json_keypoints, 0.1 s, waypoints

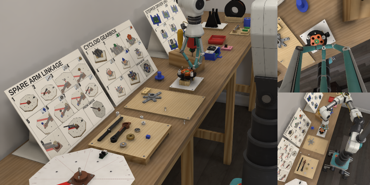R 382 -206 91, 0 0 -100, -85 -53 0, 9, tips 0 -12 199, 10 6 199, -8 5 199. Camera -207 1316 770, 46 -77 -44, -87 -48 -6
{"arm": {"points": [381.8, -205.8, 211.0, 394.1, -197.8, 91.0, 369.3, -213.2, 91.0], "thumb": [0.0, -11.9, 199.0], "index": [10.3, 5.6, 199.3], "middle": [-8.0, 4.7, 199.4]}}

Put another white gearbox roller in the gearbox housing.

{"arm": {"points": [381.8, -205.6, 203.9, 390.3, -200.0, 83.9, 373.3, -210.6, 83.9], "thumb": [0.0, -4.5, 196.8], "index": [0.1, -1.0, 195.3], "middle": [1.9, -0.4, 195.4]}}
